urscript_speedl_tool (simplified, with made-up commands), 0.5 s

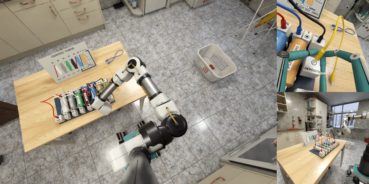R -286 1004 439, -20 55 81, 97 0 23, 9, tips 0 -17 199, 5 5 198, -6 4 197. Base. Camera 1122, 0 93 36, 100 0 0

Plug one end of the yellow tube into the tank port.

speedl(in_tool([-0.025, 0.005, 0.042, -0.09, 0.23, -0.23]), a=5)
rq_move(238)
set_thumb([0.000, 0.012, -0.005])
set_index([-0.010, -0.010, -0.007])
set_middle([0.011, -0.009, -0.007])
set_base([0.000, 0.000, 0.000])
